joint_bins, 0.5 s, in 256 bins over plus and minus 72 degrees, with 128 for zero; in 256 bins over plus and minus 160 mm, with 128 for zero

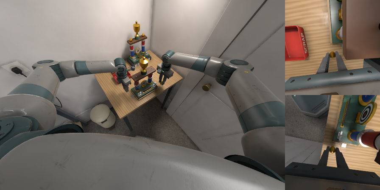R joints 75 16 -98 73 79 -74 -80, 669 -65 59, -1 0 -100, 65 76 0, 26. L joints 63 43 -87 106 67 -81 24, 543 227 59, -1 0 -100, -65 -76 0, 26. Torso joints 820. Base. Camera 123 13 728, 50 9 -86, 17 -99 0

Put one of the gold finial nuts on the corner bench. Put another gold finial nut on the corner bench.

124 127 128 123 125 132 128 94 125 126 125 123 126 133 123 93 128 128 128 128
